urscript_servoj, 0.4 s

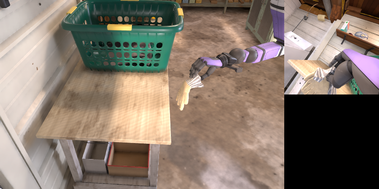R joints -55 -38 137 4 -15 7, 205 291 710, 39 61 -69, 51 48 71, 17, tips 16 33 121, 21 68 123, 2 63 128, -13 61 119, -28 62 107. Torso joints 517. Base. Camera -14 1140 1283, 40 -67 -62, -86 -51 0
servoj([-0.9555, -0.6714, 2.3891, 0.0612, -0.2678, 0.1159])
rq_move(208)
set_thumb([0.016, 0.033, 0.121])
set_index([0.021, 0.068, 0.123])
set_middle([0.002, 0.063, 0.128])
set_ring([-0.013, 0.061, 0.119])
set_little([-0.028, 0.062, 0.107])
set_torso([0.517])
set_base([0.000, 0.000, 0.0000])

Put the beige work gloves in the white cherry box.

servoj([-0.9643, -0.6713, 2.3972, 0.0720, -0.2749, 0.1137])
rq_move(249)
set_thumb([0.009, 0.051, 0.113])
set_middle([0.006, 0.032, 0.113])
set_ring([-0.012, 0.060, 0.119])
set_torso([0.471])
set_base([0.000, 0.000, 0.0001])
